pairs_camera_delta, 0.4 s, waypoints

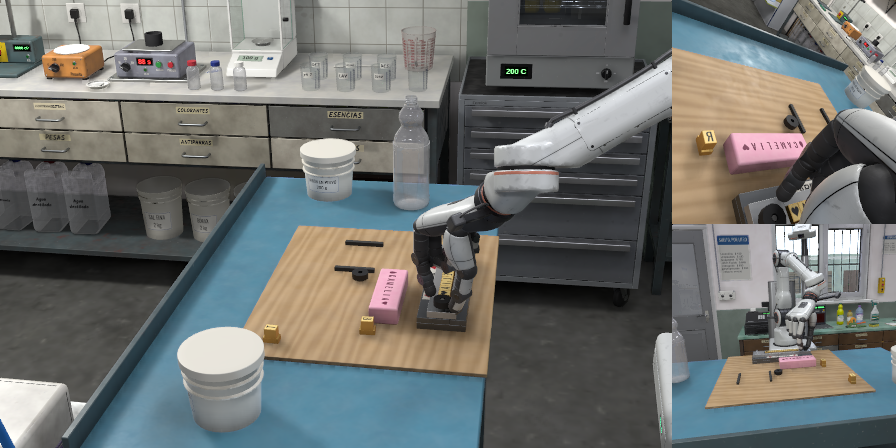R 170 110 1472, 1 89 45, -58 -36 73, 22, tips 21 35 177, 22 96 178, 9 62 99, -14 58 89, -31 56 80. Base. Camera 795, -4 -90 -43

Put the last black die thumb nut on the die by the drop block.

position x=-5 y=-19 z=-4 rotation rx=-0.3 ry=-3.4 rz=-1.1 grip=+4 thumb thumb_x=+0 thumb_y=-2 thumb_z=+0 index index_x=+0 index_y=+4 index_z=+0 middle middle_x=-1 middle_y=+1 middle_z=+5 ring ring_x=+0 ring_y=+0 ring_z=+5 little little_x=+1 little_y=+0 little_z=+2 | base forward=+0 left=+0 turn_left=+0.0
